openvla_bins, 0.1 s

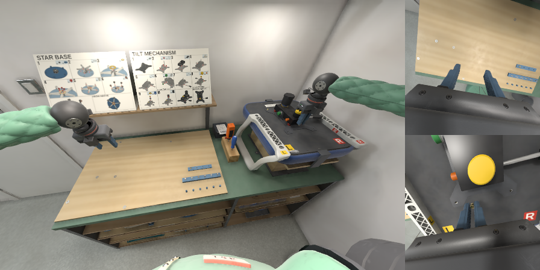R 531 -69 727, -1 73 68, 99 -11 12, 10. L -425 46 603, -4 53 85, 99 -11 12, 55. Base. Head -6 43. Camera 1528, 0 -73 -69

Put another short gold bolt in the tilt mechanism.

148 129 133 128 128 128 0 128 128 128 128 128 128 127 128 128 128 128 128
